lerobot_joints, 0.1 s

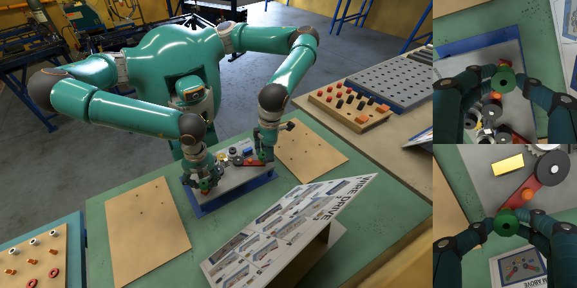R joints 111 49 -102 92 110 -71 -17, 485 -118 114, 0 0 -100, 24 97 0, 21, tips 0 -20 144, 12 19 146, -12 19 146. L joints 97 48 -81 90 -82 85 44, 487 110 114, 0 0 -100, 95 -30 0, 21, tips 0 20 145, 12 -18 146, -12 -19 147. Torso joints 485. Base. Camera 809 -193 650, -62 26 -74, 46 89 -7
{"right_j1.pos": 111.0, "right_j2.pos": 49.2, "right_j3.pos": -101.7, "right_j4.pos": 91.8, "right_j5.pos": 110.4, "right_j6.pos": -70.9, "right_j7.pos": -17.3, "right_grip.pos": 17, "right_thumb_x.pos": 0.0, "right_thumb_y.pos": -19.5, "right_thumb_z.pos": 144.4, "right_index_x.pos": 11.5, "right_index_y.pos": 18.9, "right_index_z.pos": 145.6, "right_middle_x.pos": -11.5, "right_middle_y.pos": 19.0, "right_middle_z.pos": 145.6, "left_j1.pos": 97.1, "left_j2.pos": 47.9, "left_j3.pos": -80.6, "left_j4.pos": 90.3, "left_j5.pos": -81.8, "left_j6.pos": 84.7, "left_j7.pos": 44.4, "left_grip.pos": 17, "left_thumb_x.pos": 0.0, "left_thumb_y.pos": 20.2, "left_thumb_z.pos": 145.0, "left_index_x.pos": 11.5, "left_index_y.pos": -17.6, "left_index_z.pos": 146.4, "left_middle_x.pos": -11.5, "left_middle_y.pos": -19.2, "left_middle_z.pos": 146.7, "t1.pos": 485.0, "forward.pos": 0.0, "left.pos": 0.0, "turn_left.pos": 0.0}

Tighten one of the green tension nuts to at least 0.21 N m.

{"right_j1.pos": 113.1, "right_j2.pos": 48.5, "right_j3.pos": -105.1, "right_j4.pos": 91.6, "right_j5.pos": 112.7, "right_j6.pos": -69.0, "right_j7.pos": 9.7, "right_grip.pos": 5, "right_thumb_x.pos": 0.0, "right_thumb_y.pos": 5.1, "right_thumb_z.pos": 133.1, "right_index_x.pos": 11.5, "right_index_y.pos": -1.4, "right_index_z.pos": 137.7, "right_middle_x.pos": -11.5, "right_middle_y.pos": -2.2, "right_middle_z.pos": 137.1, "left_j1.pos": 96.3, "left_j2.pos": 47.6, "left_j3.pos": -79.1, "left_j4.pos": 90.7, "left_j5.pos": -82.8, "left_j6.pos": 85.6, "left_j7.pos": 16.5, "left_grip.pos": 5, "left_thumb_x.pos": 0.0, "left_thumb_y.pos": -6.3, "left_thumb_z.pos": 132.5, "left_index_x.pos": 11.5, "left_index_y.pos": 3.5, "left_index_z.pos": 137.4, "left_middle_x.pos": -11.5, "left_middle_y.pos": 3.8, "left_middle_z.pos": 137.2, "t1.pos": 484.7, "forward.pos": 0.1, "left.pos": 0.0, "turn_left.pos": 0.0}
